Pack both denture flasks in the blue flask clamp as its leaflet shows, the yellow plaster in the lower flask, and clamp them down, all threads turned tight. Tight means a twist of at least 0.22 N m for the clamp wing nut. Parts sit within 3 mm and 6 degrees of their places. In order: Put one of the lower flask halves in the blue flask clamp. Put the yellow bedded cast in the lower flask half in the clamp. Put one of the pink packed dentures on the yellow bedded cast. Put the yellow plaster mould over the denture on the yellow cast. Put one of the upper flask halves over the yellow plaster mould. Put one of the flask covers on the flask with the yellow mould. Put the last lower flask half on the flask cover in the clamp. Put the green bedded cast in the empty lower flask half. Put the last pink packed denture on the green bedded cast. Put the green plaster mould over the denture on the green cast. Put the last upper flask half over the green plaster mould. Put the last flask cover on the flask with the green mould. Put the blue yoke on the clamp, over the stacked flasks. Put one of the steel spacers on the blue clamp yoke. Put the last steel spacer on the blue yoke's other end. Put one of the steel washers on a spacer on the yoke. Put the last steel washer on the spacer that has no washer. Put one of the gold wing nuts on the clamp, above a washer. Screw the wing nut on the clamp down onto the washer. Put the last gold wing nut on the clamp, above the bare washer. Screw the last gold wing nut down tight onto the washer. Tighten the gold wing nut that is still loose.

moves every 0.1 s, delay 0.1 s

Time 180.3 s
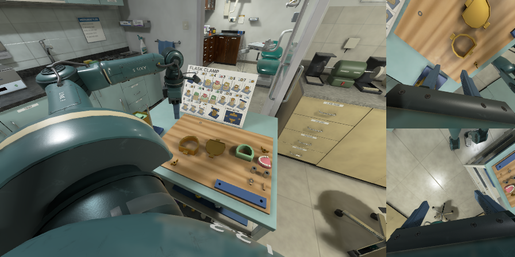C541 R607550236500600500439501579110e588486164 L491585370500600501499501400050e422539340 E550540

L558517480500516500500
L558517480500516500500
L558517480500516499500e549524519
L557516481500516499500
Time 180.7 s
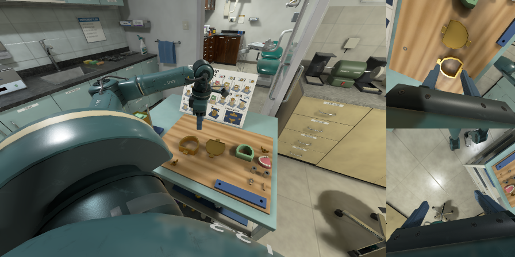C541 R607550236500600500439501579110e588486163 L515593361500600501476501403050e442551350 E550540

L557516481500517500500
L558517480500517500500
L558517480500516499500
L557517480500516499500
